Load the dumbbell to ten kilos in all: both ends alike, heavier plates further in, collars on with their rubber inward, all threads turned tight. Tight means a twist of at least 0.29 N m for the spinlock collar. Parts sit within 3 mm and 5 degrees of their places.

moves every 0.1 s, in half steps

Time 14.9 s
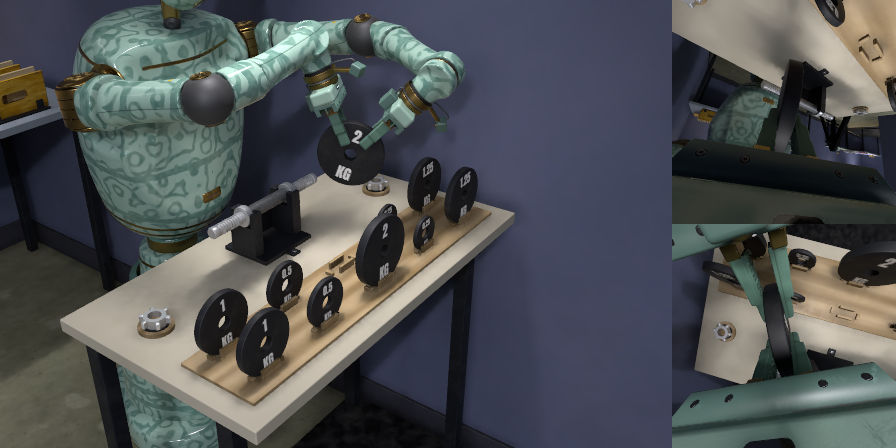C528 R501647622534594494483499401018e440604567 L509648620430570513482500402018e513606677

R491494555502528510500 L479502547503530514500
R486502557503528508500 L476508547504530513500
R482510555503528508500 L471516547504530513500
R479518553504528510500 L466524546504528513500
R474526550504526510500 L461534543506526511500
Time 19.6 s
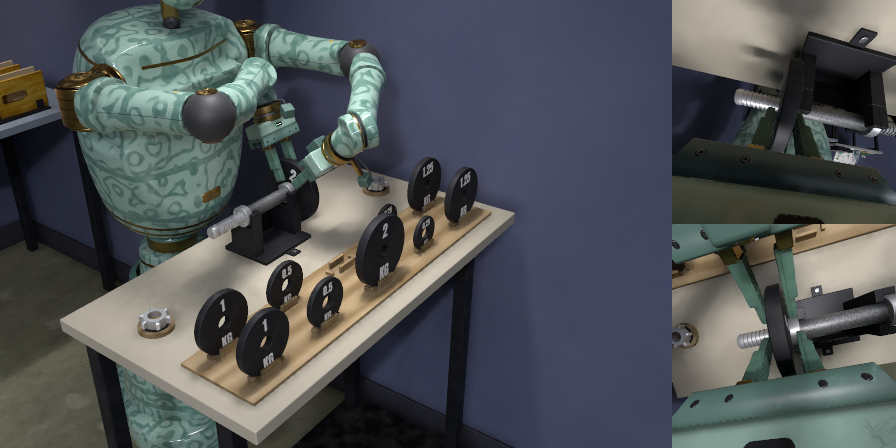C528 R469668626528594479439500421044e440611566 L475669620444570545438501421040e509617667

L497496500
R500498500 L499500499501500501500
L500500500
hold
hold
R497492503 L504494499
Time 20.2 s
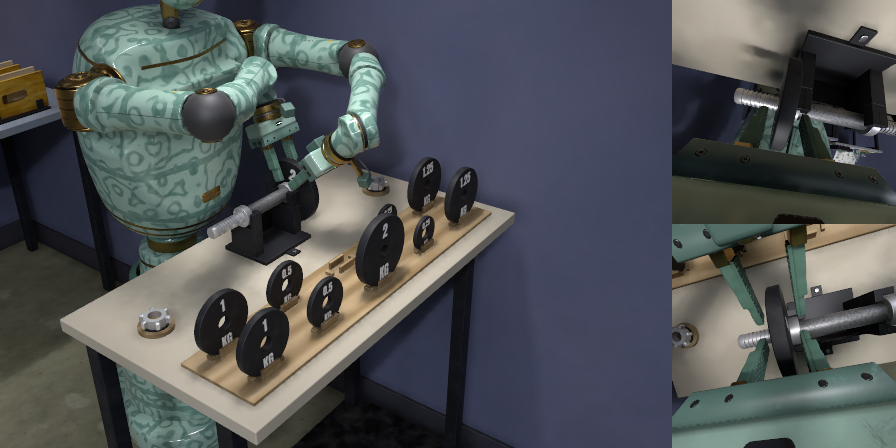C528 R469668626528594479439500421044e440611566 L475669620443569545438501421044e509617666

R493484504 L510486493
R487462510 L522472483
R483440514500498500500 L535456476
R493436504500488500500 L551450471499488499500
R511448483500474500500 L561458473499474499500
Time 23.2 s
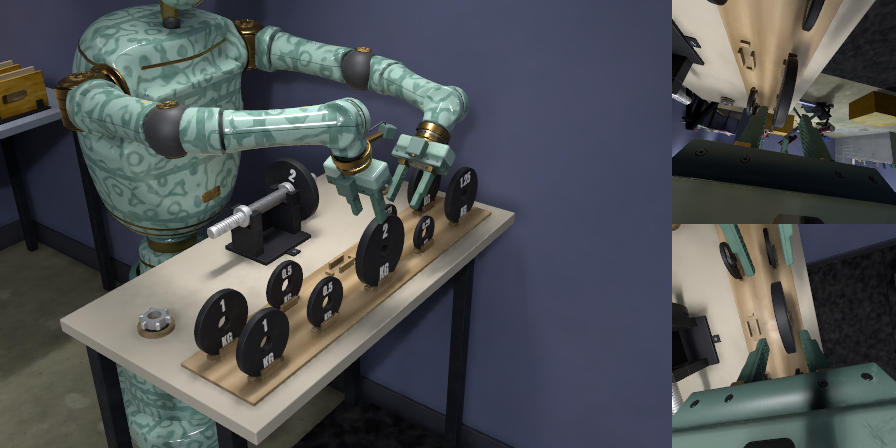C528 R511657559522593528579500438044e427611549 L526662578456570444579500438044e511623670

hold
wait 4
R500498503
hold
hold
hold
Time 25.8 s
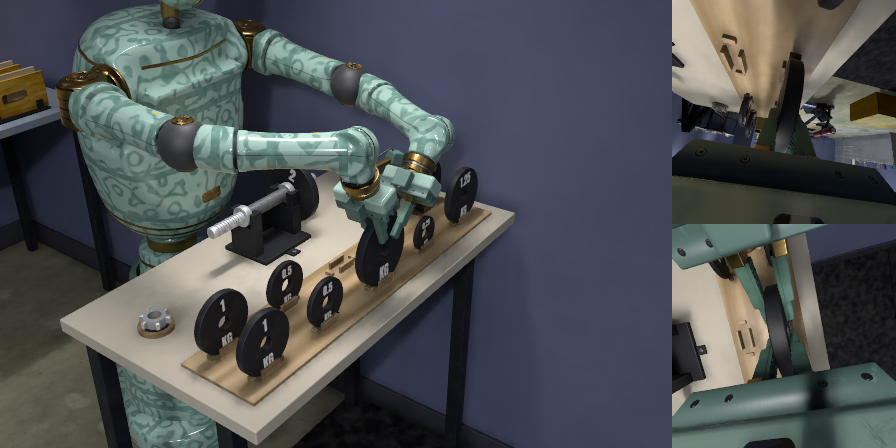C528 R515672563522593528580500440018e431619553 L519674568456570444579500439018e504629661

L500498500
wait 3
R499496501 L500496500
R499490501 L500490500
R499480501 L500480500
R497464503 L500464500
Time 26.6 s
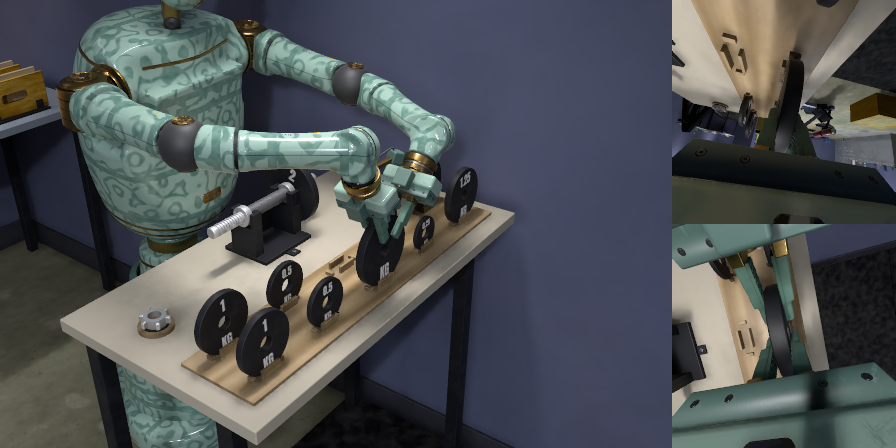C528 R516671563522593529580500440018e431618553 L519674568456570444579501439018e505628661

R496446504 L496446501
R494436506 L496436501497500497500
R490432510499506501500 L492432506497506500500
R480430517499514501500 L485426513497512500500
R469428523499518501500 L475430520496518501500
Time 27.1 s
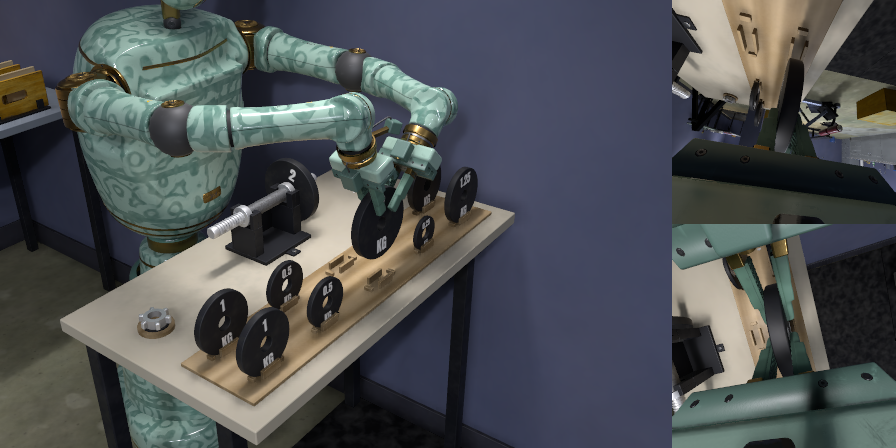C528 R513656565523594527576500435018e429611551 L517658570453571447575500434018e507621663

R462434530499522501500 L468436524496522501500
R459446533499526501500 L465448527494524503500
R461454534499528501500 L466456529496526501500
R459460533499528501500 L465462527494528503500
R458462534500528503500e474492483 L463464529496528504500
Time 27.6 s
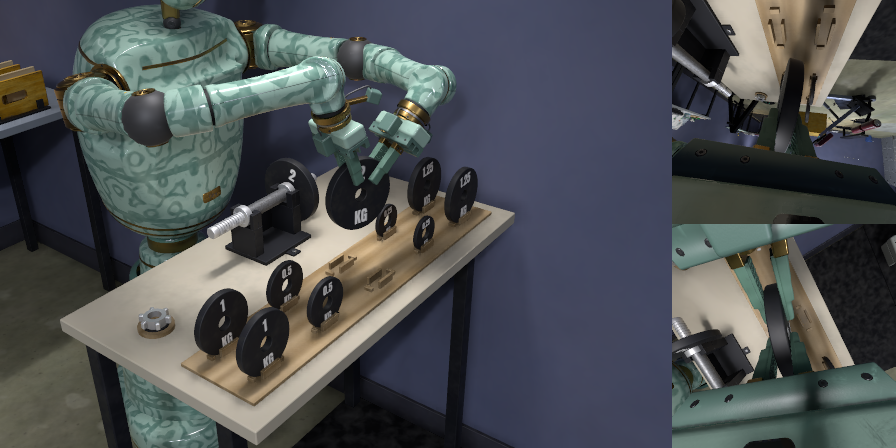C528 R503645574527595518558499418018e420603545 L509648577440568459557500418018e508615665

R456466536500528503500e477492486 L461468529496528504500
R458470534501530501500e480486489 L463472529497528503500
R459472533501528501500e484482493 L465476527497526503500
R461476531500526503500e486486494 L463480526497526503500
R466480529499524501500e493486499 L469484523497522503500
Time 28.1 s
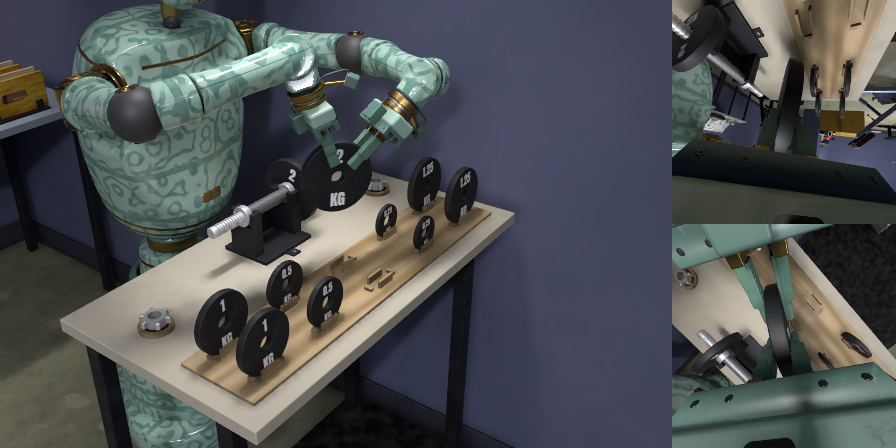C528 R493640582528595510535499406018e415601542 L500643584430567475534500406018e507612664

R472484523500518500500e493488499 L475488520497518503500
R480488517501514501500e497494500 L482490513497512503500
R486488511501510501500e497494500 L487492510499508501500
R490492507e500498500 L492494506499504501500
Re500498500
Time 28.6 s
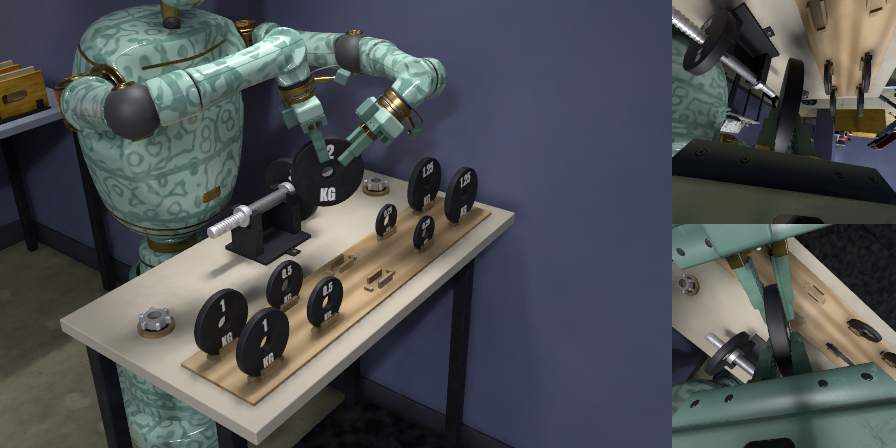C528 R490639585528596508527500404018e414599542 L496642586427566481525500403018e507611663

L497494503
hold
R496490504
B500497498
B500488492
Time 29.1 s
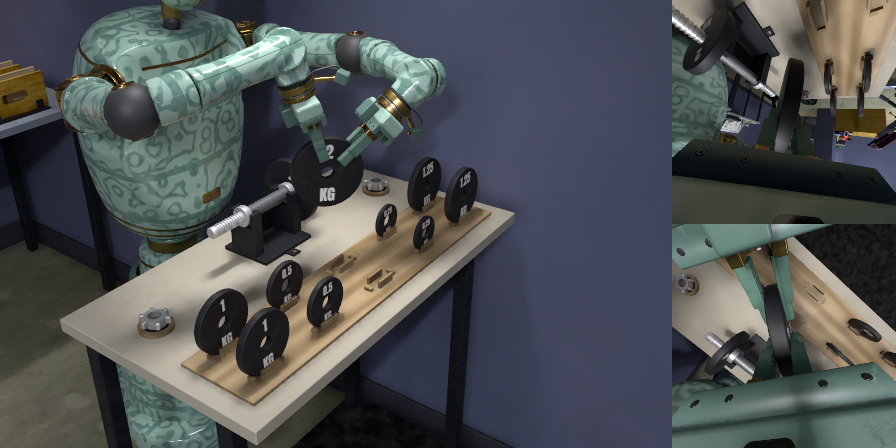C528 R489639585528596507527500404018e414599541 L496642586427566481525500403018e507611663

B499475484
B498463476
B498454470
B497448466
B497445464
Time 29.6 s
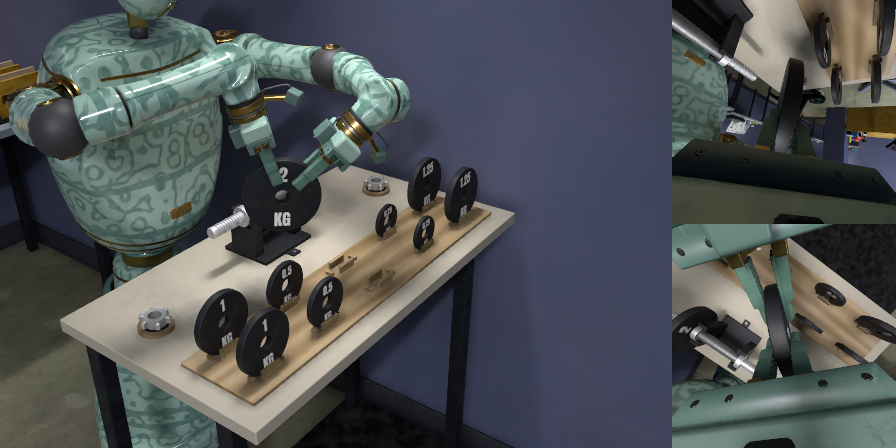C528 R466639557529596505517500401018e390599524 L473642557425566489515500401018e494611637

B497446465
B498451468
B498459473
B499469480
B499481488
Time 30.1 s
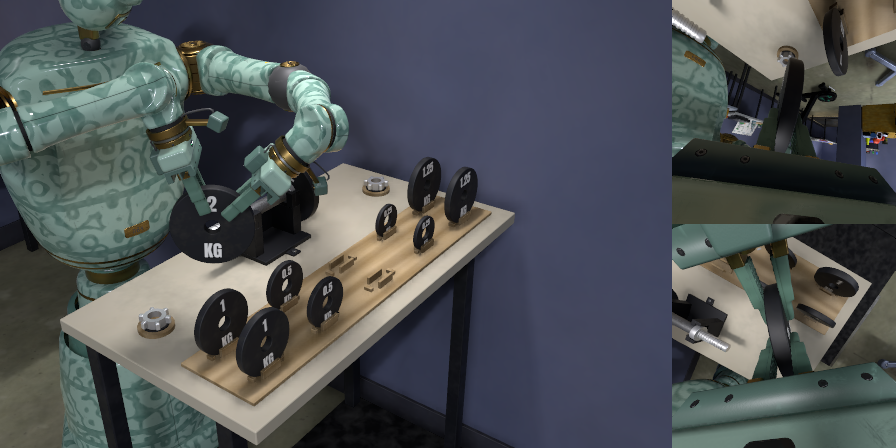C528 R441639533529596502507500400018e359599506 L448642533425566496506500400018e475612607

hold
hold
hold
hold
hold
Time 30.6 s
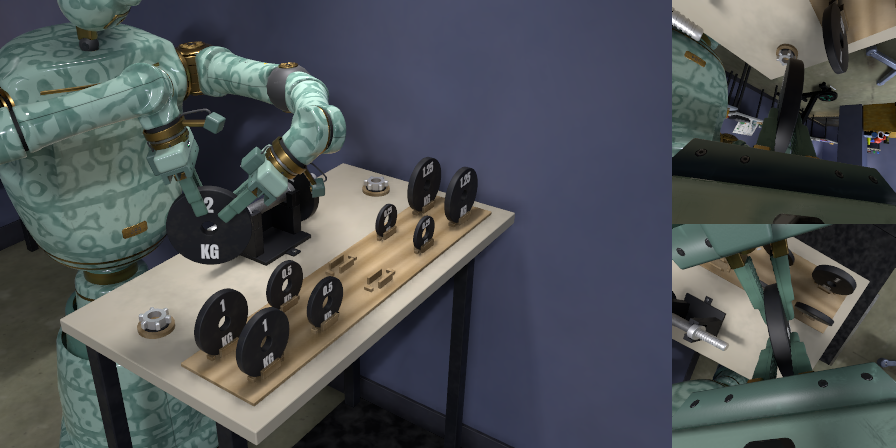C528 R440639532529596502506500400018e357599505 L447642532425566496505500400018e474612606

hold
hold
R494494509500502500500 L497496509500502500500
R487496516500504500500 L492498514500504500500
R479502527500508500500 L483504526500508500500
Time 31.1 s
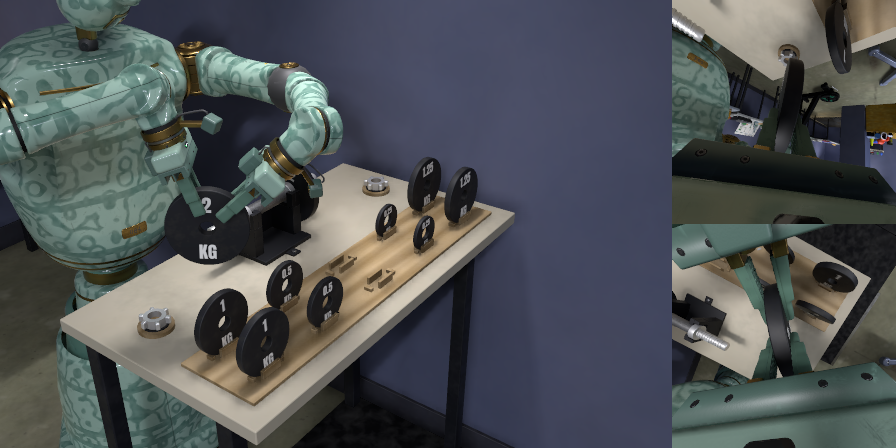C528 R439640534530595501504500400018e357600505 L446643533425566498503500400018e474612606

R473506538499512499500 L476508536499512499500
R469514551500518497500 L472516548499518499500
R465520561500522497500 L468522555501522499500
R465526564501526499500 L469528557501526499500
R469528562499528499500 L471530555500528500500
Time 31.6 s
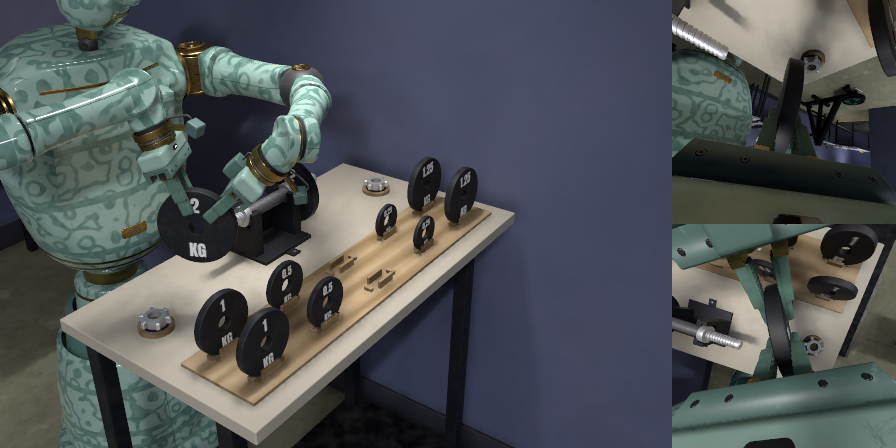C528 R431647547532595495485500401018e357602505 L438650546428568512483500401018e480615612

R474530561499530499500 L476532553499530499500
R478532560500532497500 L481532551500532497500
R482534555500532497500 L483534548500532497500
R485534552499532499500 L486536545500532497500
R489536551499532499500 L490538544501532499500
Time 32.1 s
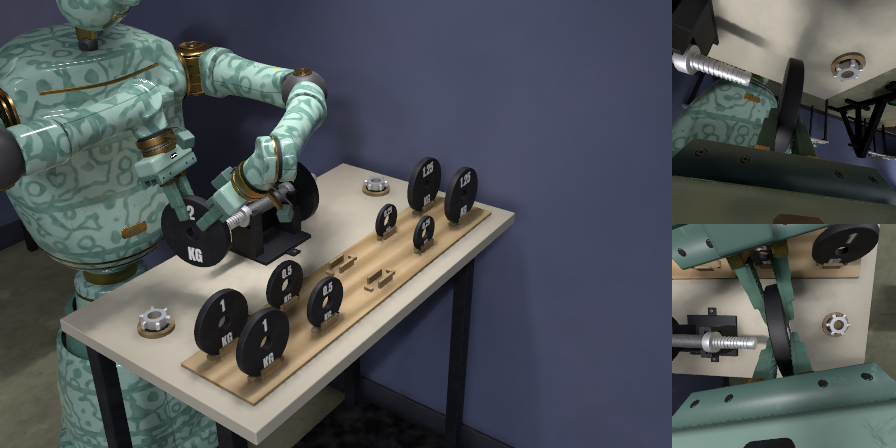C528 R428658562532593484457500410018e369605509 L434661558436570532456500410018e480617613

R492538548499532499500 L492538542500532497500
R492534542499526499500 L492534537500528497500
R490526535499520499500 L492526531500520497500
R490516524499512501500 L492516523500512500500
R490508516499506501500 L496508516500506500500
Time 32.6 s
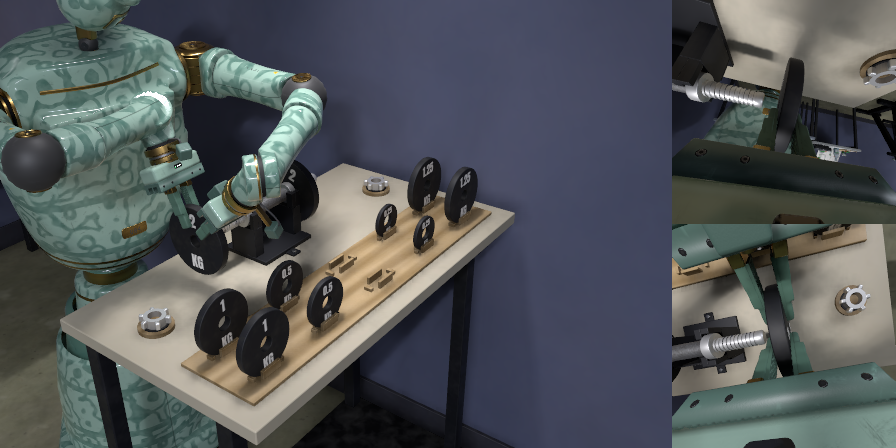C528 R426667571530593478441500419018e380610517 L432669566444571542440500420018e480619613

R493500507 L497500509
L499496504
hold
hold
R496492501
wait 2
R506494511500502500500 L510494513500502500500
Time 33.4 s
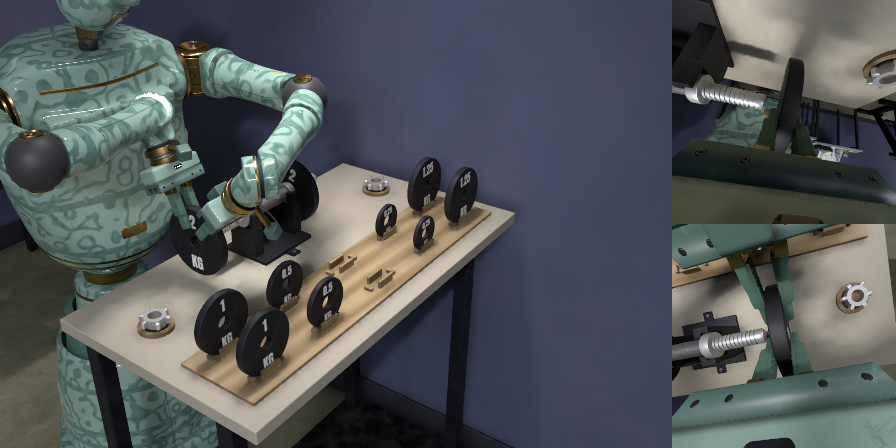C528 R426668571530593478441500420018e381610517 L432670566444571542440500420018e480620613

R514494523 L520494522500504500500
R516494524499502501500 L520494525
R510492518 L514492520
R507492515 L510492515
R509492517 L511492517
